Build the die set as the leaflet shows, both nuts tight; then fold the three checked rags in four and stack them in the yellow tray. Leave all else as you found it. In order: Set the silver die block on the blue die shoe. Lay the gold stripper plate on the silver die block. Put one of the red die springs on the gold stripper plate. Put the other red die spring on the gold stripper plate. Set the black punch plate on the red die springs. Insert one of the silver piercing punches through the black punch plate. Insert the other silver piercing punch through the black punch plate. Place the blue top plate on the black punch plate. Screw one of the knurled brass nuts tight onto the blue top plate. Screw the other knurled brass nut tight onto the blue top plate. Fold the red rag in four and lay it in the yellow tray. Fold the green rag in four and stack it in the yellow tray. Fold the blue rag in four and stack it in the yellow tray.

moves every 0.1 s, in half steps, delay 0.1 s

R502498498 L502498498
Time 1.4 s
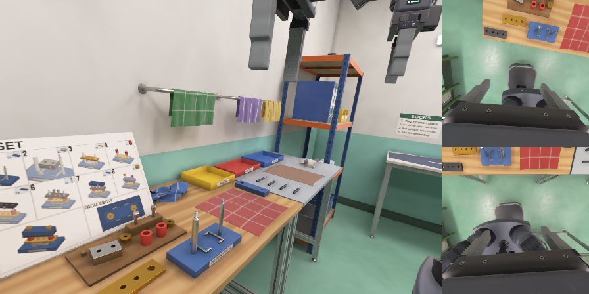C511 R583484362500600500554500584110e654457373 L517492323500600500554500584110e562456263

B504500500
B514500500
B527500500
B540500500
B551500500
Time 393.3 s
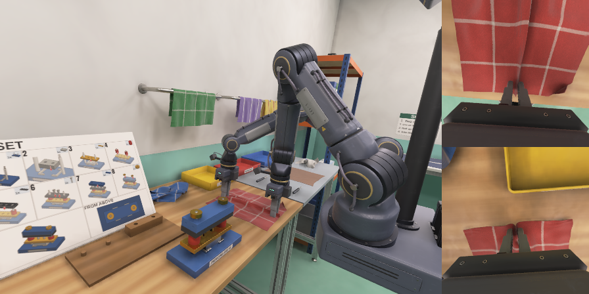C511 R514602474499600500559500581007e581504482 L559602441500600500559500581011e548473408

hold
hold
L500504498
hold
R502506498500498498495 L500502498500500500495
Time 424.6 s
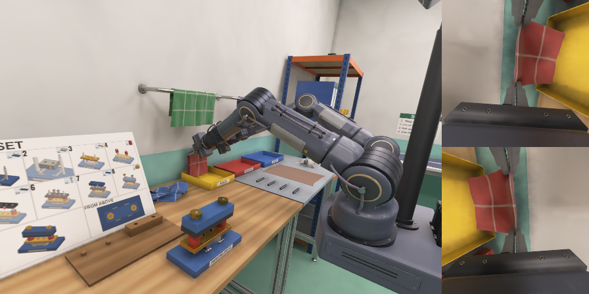C511 R487570543429556543455417534003e597500505 L468569519440556556545582466002e528504418

hold
hold
hold
L500500496
hold
L502500494
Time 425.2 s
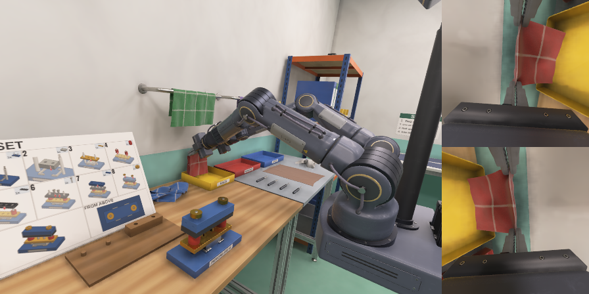C511 R487570543429556543455417534003e597500505 L468570519439556557544583466002e529504418

R510504495498502498500 L508504490498498496500
R521508487496502494500 L517510485494498492500
R529512479493500490500 L527514475493500490500
R535518474489500485500 L536518470491500486500
R542524470487502481500 L540524466487500483500
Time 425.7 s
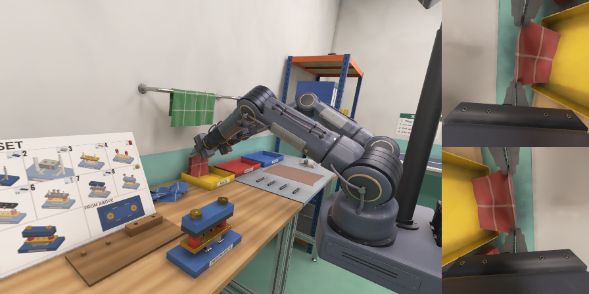C511 R491572540432562540451422538003e600497506 L473572515443562554550578463002e528501415

R544528470487502481500 L540528468485500481500
R539528472487500481500 L538528470485500481500
R533524476487500483500 L531526474485500483500
R525520481489500487500 L523520479489500487500
R517512489492500492500 L517514487493500490500
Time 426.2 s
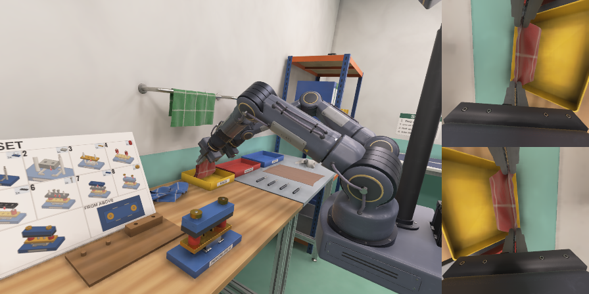C511 R500579533443576532440435547003e603497509 L482578509454576546561565454002e526501412

R510506495 L510508493
R506500496500500498500 L504502494
hold
R502498498
hold
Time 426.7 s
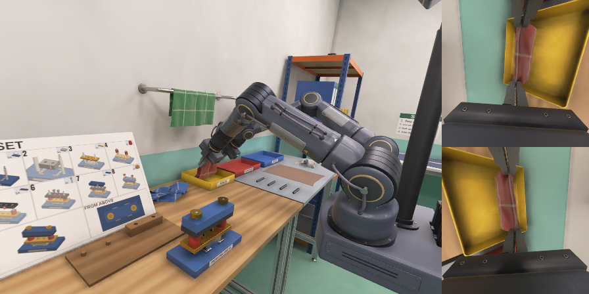C511 R502580532446578531438438548003e603497509 L483580507457578544563562452002e526501412

hold
R502498500
R504500500 L502500498
R510508495496500494500 L508508492496498496500
R517518489493500490500 L517518487493498490500
R525528481489500485500 L525528479489500485500
R533536476485500479500 L529536475485500481500
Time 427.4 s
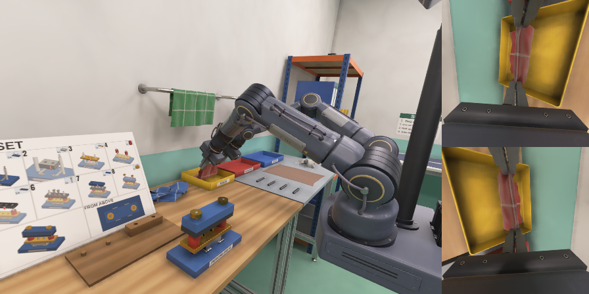C511 R505584530451583527434445550003e604499511 L486584505462583540567555450002e525503412

R535544474481500475500 L533544474481500477500
R533550476477500473500 L531552476479500473500
R527548479479500475500 L525550479481500475500
R521544483483500477500 L521544483483500479500
R515530489489500483500 L515530487487500485500
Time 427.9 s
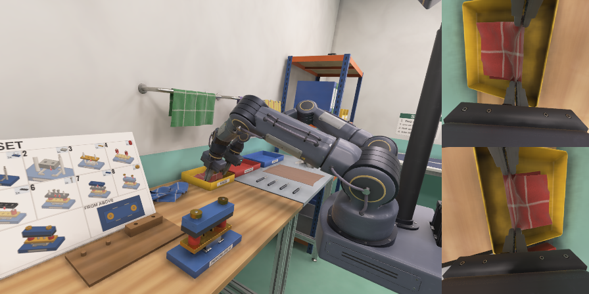C511 R512596524471595511424470558003e601509514 L493596500481595525576530443002e522512414

R512520491493500490500 L510520491493500490500
R506510496496500496500 L504508494496500494500
L502502496498500498500
hold
hold
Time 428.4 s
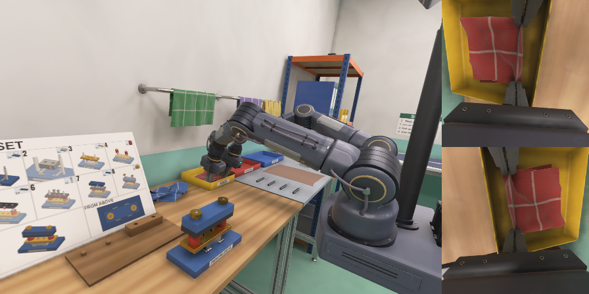C511 R513599523475597507423476559003e600511514 L495599499486597522578524442002e522515415

R502500498500500498511 L500500498500500500512
hold
hold
L502498498
hold
hold
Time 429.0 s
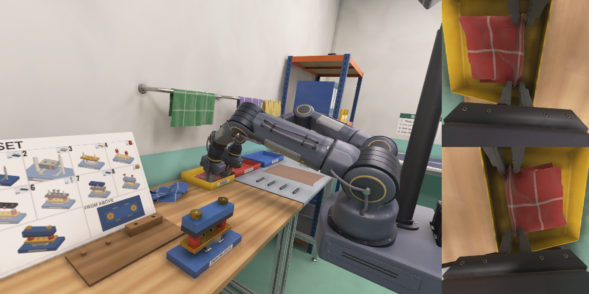C511 R513599523476597507423477559014e600512514 L494599499486597521578524442014e522515415

hold
hold
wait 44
R508484494 L506482494
R514466491502500502500 L512464491500502502500e499482486
R512442491506500506500 L511440489504502506500
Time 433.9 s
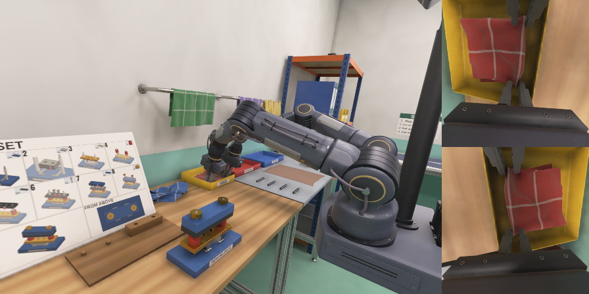C511 R514596523475597508423476559014e601508514 L496596498486597522577525441014e522512413

R506428492509500510503e528452497 L505428488507498512503
R500428492515502519500 L499426486513496521500
R500438492519502523504 L495436482517496525504
R500446490521500525500 L491446478517494527500
R500454490521500525506 L493456476517494529500
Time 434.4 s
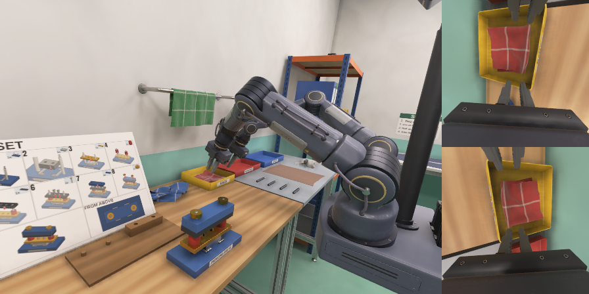C511 R515579521459589522429454554018e609492510 L495579494467589532572545448018e526494404

R500458490521500525500 L493458476517494529500
R500456490523500527500 L493456476519494529504
R500456490521502527500 L493456476519494529500e529456483
R501458488521502525504e506464464 L495458476517494529500
R500458490521502525500 L493458476517494527500
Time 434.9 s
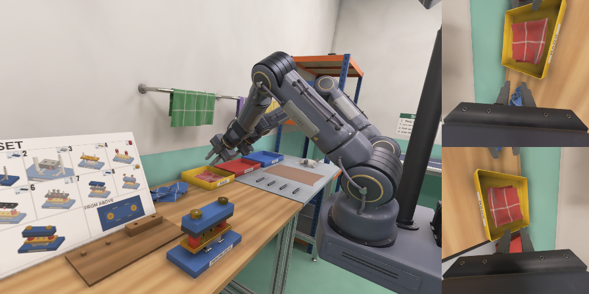C511 R515567518440570538444429543024e612479499 L493567487443570543559571461022e535480399

R500458490521502525500 L493456476517494527503
R499458488521502527500 L491456474519494529500
R495456486523500527503 L487458475518494531500
R493458488523500527500 L483460475516494531500
R493462488521502527500 L481460475517492529504
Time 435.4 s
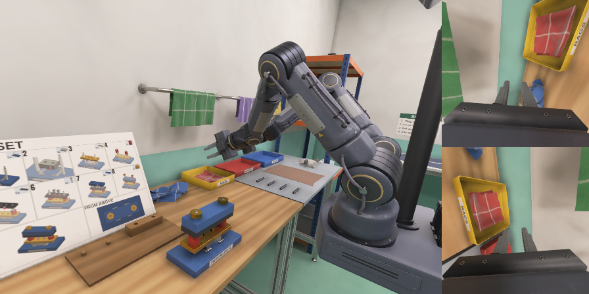C511 R514557515426545550464411527027e614477499 L490556481425545548539589476025e536477394

R493462486521502527500 L477462473516492531500
R491462484521502527504 L477464475514492531500
R489464483521502527500 L473464473514492531500
R489464485521502527500 L473464473514492531503
R489466483521502527500 L475466473515492529500
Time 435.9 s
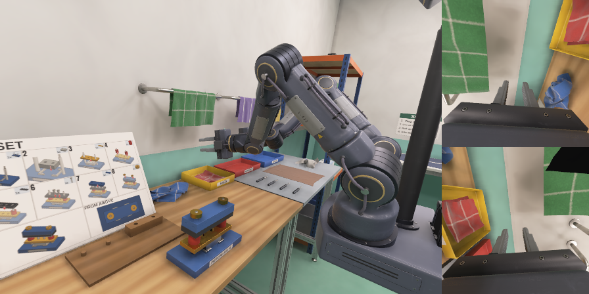C511 R510547511419515557488401510031e608481499 L483547474413515547513599492032e534479394

R489466481521504527503 L475466473515492529500
R489464481521504527500 L473466471514492531500e489516515
R491464484521502525500 L475468473514492531503e518500545
R493470486519502523500e467516476 L481470477515494527500e537490562
R497476488515502521500e466508462 L487470481513496523500e535494556
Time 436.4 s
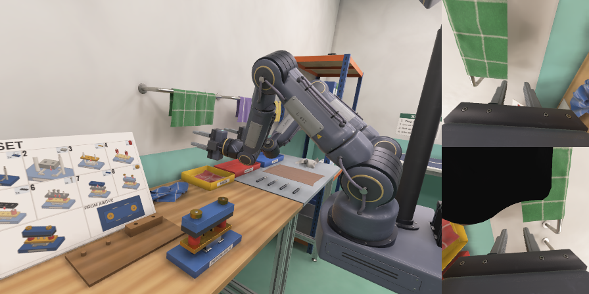C511 R507538507421486559512401491034e599487495 L476538467410486541487599505035e536480401

R497478488511502515500e474502463 L489476483509496516500e520500539
R498486492508502508500e483502477 L493486490505496510500e509504524
R500492496e491502488 L498492494e503504512
R502496498502500502500 L502496498500498502500
L502498498
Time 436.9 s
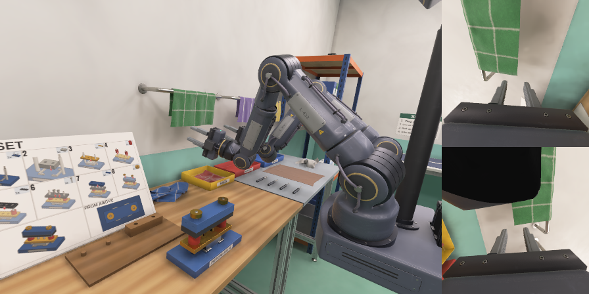C511 R506535505423475559519403485034e595486489 L474535464411476538478597509035e539480407

R502500500
hold
hold
hold
R494496508504502504500 L492496504502500506500e501510516
R481494517508506508500e479520489 L480492509505498510500e501518530
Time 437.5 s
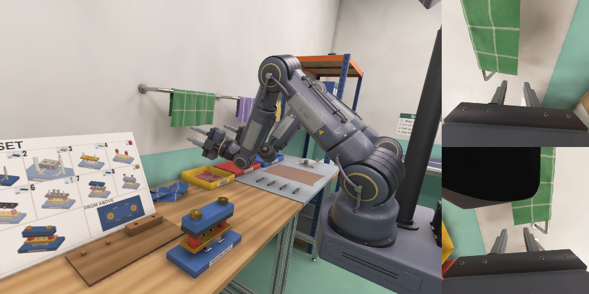C511 R506535505423474559521403484034e594487489 L473535464411474538476597510035e539481408

R471492527511510513500e467530482 L467490516507498516500e498530542
R464488530513510517500e461540480 L461488518509498520500e494540546
R460486536515512519500e453548470 L455488522509498524500e491552552
R460484538517514521500e450552459 L453484524511496525500e497556556
R466476530517510519500e460548462 L463478518511496523500e504548550
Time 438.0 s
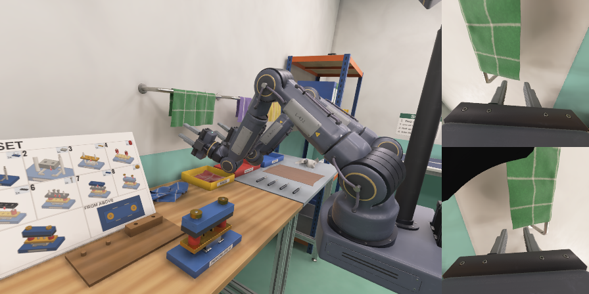C511 R495532515435455562532411469034e584498481 L461532470417455533458589517035e538492421

R475472523515506517500e470538468 L475472515509498520500e508538540
R485470513511502513500e479526477 L486472509505500516500e509526528
R494478506508500508500e489516485 L492478504503500510500e505516518
R498486502504500504500e492510492 L498488500
hold
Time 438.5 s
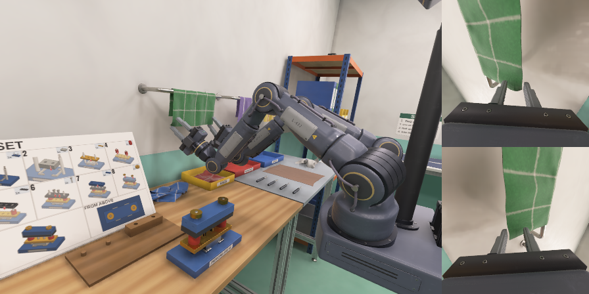C511 R491527518442443558540418460034e579504476 L456527472423443530447582521035e540497427

hold
L502498500
L502498500500500502500
hold
hold
hold
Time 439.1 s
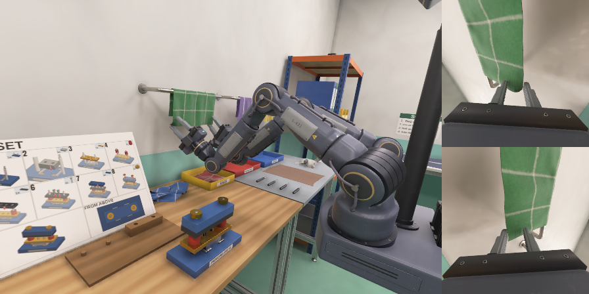C511 R491527518442443558540418460034e579503475 L456527472424443530446582520035e540498427

R502500500502500500506 L500500500500500500504
R500500500502500500510e492508492 L498502500500500500509e505508510
R498502504e491510486 L496502502e509512516
R498500504e493510486 L496502504e509514518
R498500504e493510490 L494500504e505512514
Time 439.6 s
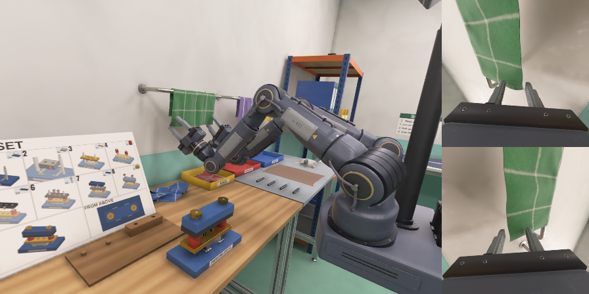C511 R490527519442443558540418459044e578505473 L455528473424443530446582521044e542500430

R496498502e493510490 L494496504e505510510
R498498504e495508490 L496496504e505510510
R500498502e495506490 L498498502e507508510
hold
hold
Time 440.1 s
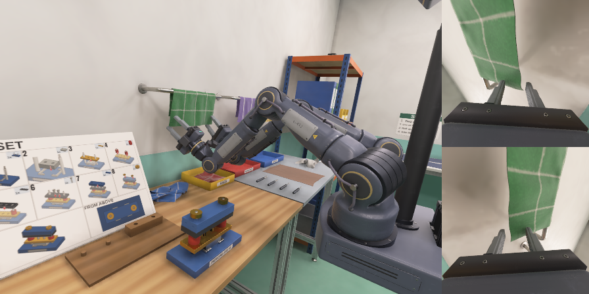C511 R489527520442443558540418459044e577505470 L453527474424443530446582520044e543501433

hold
hold
hold
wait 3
R502496500500500500491 L502496500502500500491e504506506
R502496500500500500482e495506490 L502496500502500500482e507506510
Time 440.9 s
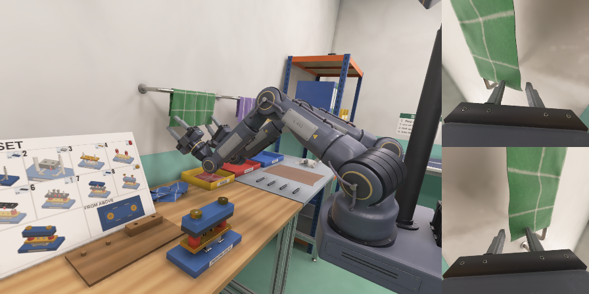C511 R489527520442443558540418459044e577505470 L453527474424443529447582521044e544501433

R502496500e493508484 L502496502500500500500e509508512
R500498500500500500473e495508486 L500496500500500500473e509508512
Re495508490 Le507508510
R502496500500500500489 L500498500500500500490
Re495506488 L500496500500500500491e509508512
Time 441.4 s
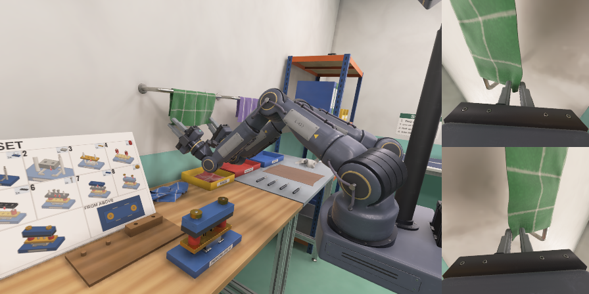C511 R488527520442443558540418459010e576506467 L453527474423443529447582521013e546502435

R502496502 Le511510515
hold
R502498500
hold
R502498498500500502492 L502498500500500500495
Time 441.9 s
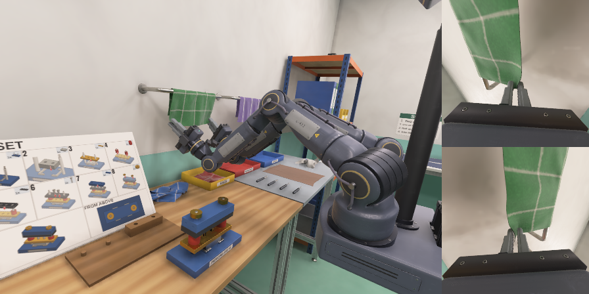C511 R488526521442443558540418459008e576506465 L453527474423443529447582521010e548503437

L502498500500500500495
hold
hold
hold
hold
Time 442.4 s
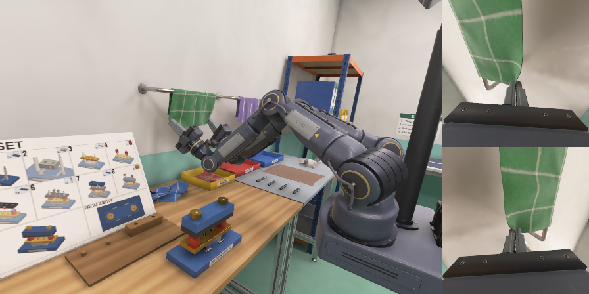C511 R488526520442442558541418459002e576506465 L452527474423443529447582521002e548503437

hold
hold
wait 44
R514490491496500496500 L515490489498500496500
R529482481492500492500 L529482479495502490500
R544470470489500487500 L546470470493502486500
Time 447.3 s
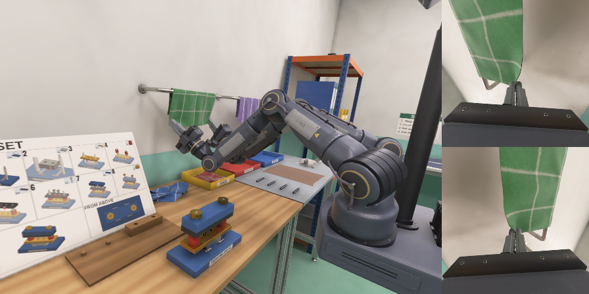C511 R490525519441445559539417461002e578501464 L454526473422445530449584520002e550498436

R552466465485498483500 L552466465491502482500
R556460465481498481500 L554458463489504475500
R556454465477498479500 L556452463487504471500
R552450469475498477500 L552450467487504471500
R547448474475498475500 L546448470486506469500
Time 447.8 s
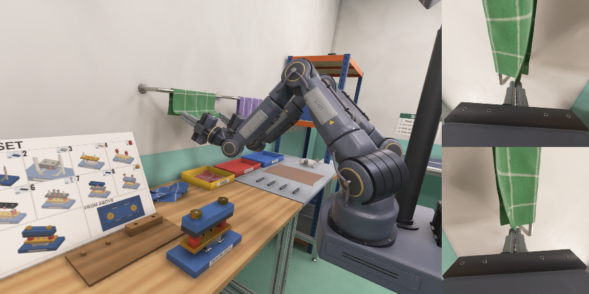C511 R505514509431469566522405479002e597474459 L469514463413469538471595512002e565471420

R541450480477498473500 L541448476486506469500
R539450480477498475500 L537448478486506469500
R537450480475498475500 L537450480484506469500e552450382
R539450480475498475500 L537452478484504469500
R539454482477496475500 L539456480486504469500
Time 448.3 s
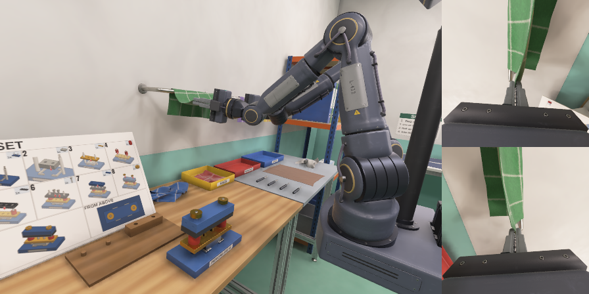C511 R514502504426498568501400498002e625458462 L479502457410498545497600500002e579454388

R539458482477496475500 L539460482485506471500
R533470486483498481500 L533472486487506477500
R525480489487498485500 L525482489489504481500
R520486491489498487500 L518492491489502483500
R522486491491498488500 L520490491491500486500
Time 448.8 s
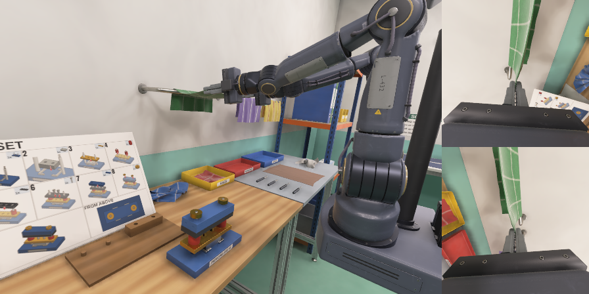C511 R522494500427523564482403515002e640454465 L486495453415524547520597487002e594453380

R524486491491500488500 L521480489495502488500e623542648
R524488491489500487500 L522476491497504490500e608572674
R520488491489498487500 L524480493495504490500e571576644
R520488491491498488500 L526488493491502488500
R527488485489498485500 L527488485489502483500
